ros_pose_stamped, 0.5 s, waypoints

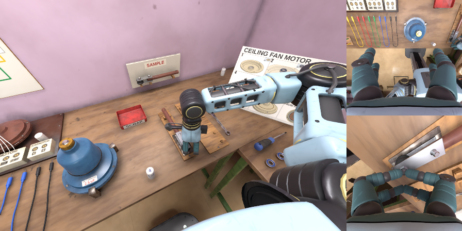R 342 -214 43, -5 -7 -100, 85 -53 -1, 3, tips 19 -10 108, 19 9 108, -19 4 108, -19 -6 108. L 412 241 459, 0 0 -100, 0 -100 0, 112, tips 19 66 131, 19 -66 131, -19 -66 131, -19 66 131. Base. Head -25 47. Camera 125 -34 513, 62 -29 -73, -42 -91 0
right_pose: {position: {x: 0.3416, y: -0.2141, z: 0.0425}, orientation: {x: 0.873, y: 0.486, z: -0.039, w: 0.018}}
right_gripper: {position: 0.0032}
right_thumb: {thumb_x: 0.0186, thumb_y: -0.0101, thumb_z: 0.1079}
right_index: {index_x: 0.0186, index_y: 0.0094, index_z: 0.1078}
right_middle: {middle_x: -0.0186, middle_y: 0.0037, middle_z: 0.1079}
right_ring: {ring_x: -0.0186, ring_y: -0.0062, ring_z: 0.1078}
left_pose: {position: {x: 0.4117, y: 0.2405, z: 0.4593}, orientation: {x: 1.000, y: 0.000, z: -0.001, w: 0.000}}
left_gripper: {position: 0.1117}
left_thumb: {thumb_x: 0.0186, thumb_y: 0.0661, thumb_z: 0.1310}
left_index: {index_x: 0.0186, index_y: -0.0661, index_z: 0.1310}
left_middle: {middle_x: -0.0186, middle_y: -0.0661, middle_z: 0.1310}
left_ring: {ring_x: -0.0186, ring_y: 0.0661, ring_z: 0.1310}
base: {forward: 0.0000, left: 0.0000, turn_left: 0.000}
head: {pan: -0.436, tilt: 0.821}

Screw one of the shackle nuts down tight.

right_pose: {position: {x: 0.3321, y: -0.2021, z: 0.0411}, orientation: {x: 0.993, y: 0.103, z: -0.049, w: 0.001}}
right_gripper: {position: 0.0000}
right_thumb: {thumb_x: 0.0186, thumb_y: -0.0011, thumb_z: 0.1009}
right_index: {index_x: 0.0186, index_y: -0.0046, index_z: 0.0968}
right_middle: {middle_x: -0.0186, middle_y: -0.0091, middle_z: 0.0970}
right_ring: {ring_x: -0.0186, ring_y: 0.0068, ring_z: 0.0968}
left_pose: {position: {x: 0.4120, y: 0.2404, z: 0.4592}, orientation: {x: 1.000, y: 0.000, z: 0.000, w: 0.000}}
base: {forward: 0.0001, left: 0.0000, turn_left: 0.000}
